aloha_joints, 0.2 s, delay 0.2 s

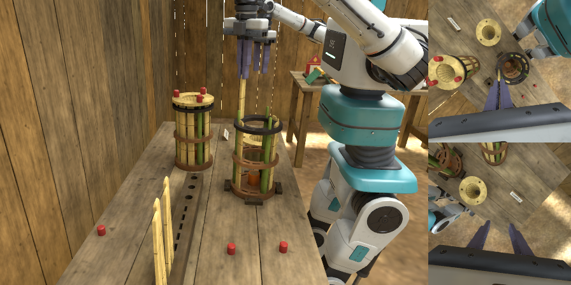R joints 118 90 -95 118 101 -110 -1, 321 -430 348, 0 0 -100, 51 -86 0, 54. L joints 127 7 -104 86 128 -85 -48, 402 -22 407, -1 0 -100, -86 51 0, 5. Torso joints 389. Base. Camera 418 957 608, 7 -91 -41, -100 -8 2
[2.220, 0.126, -1.816, 1.506, 2.232, -1.488, -0.836, 0.04, 2.051, 1.575, -1.654, 2.061, 1.760, -1.920, -0.019, 0.42, 0.389, 0.000, 0.000, 0.000]

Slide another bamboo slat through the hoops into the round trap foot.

[2.134, 0.124, -1.895, 1.607, 2.145, -1.340, -0.785, 0.00, 2.051, 1.574, -1.654, 2.061, 1.760, -1.920, -0.018, 0.42, 0.389, 0.000, 0.000, 0.000]
